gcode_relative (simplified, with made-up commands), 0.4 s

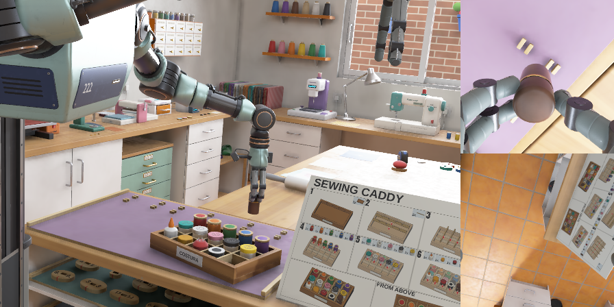R 625 3 1412, 0 0 -100, 0 100 0, 126, tips 0 -75 146, 12 74 147, -12 74 147. L 360 657 956, 0 0 -100, -27 96 0, 26, tips 0 21 145, 12 -22 146, -12 -22 146. Base. Camera 512 -1001 1436, -14 97 -21, 98 16 7

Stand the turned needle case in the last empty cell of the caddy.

T2 G91 G1 X42.4 Y-82.7 Z17.8 A0.2 B0.1 C0.5 S10.9
